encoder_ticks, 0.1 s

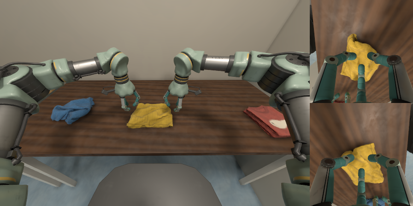R joints 109 26 -104 91 -101 97 83, 527 -103 919, 0 7 -100, -64 77 6, 40, tips 0 -28 146, 23 14 145, -24 14 146. L joints 103 31 -94 92 -112 107 77, 527 135 920, 0 -7 -100, 64 77 -5, 31, tips 0 25 144, 19 -11 144, -20 -11 144. Torso joints 248. Base. Head 0 40. Camera 111 0 1293, 76 0 -65, 0 -100 0
3283,2347,868,3081,898,3151,2987,40,0,-28,146,23,14,145,-24,14,146,3217,2401,975,3096,778,3269,2926,31,0,25,144,19,-11,144,-20,-11,144,248,0,0,2048,2048,2504

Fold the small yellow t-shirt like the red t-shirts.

3286,2350,865,3139,891,3142,2939,43,0,-30,147,26,15,146,-26,15,147,3219,2422,967,3158,779,3258,2866,42,0,30,147,26,-15,146,-26,-15,147,248,0,0,2048,2048,2504
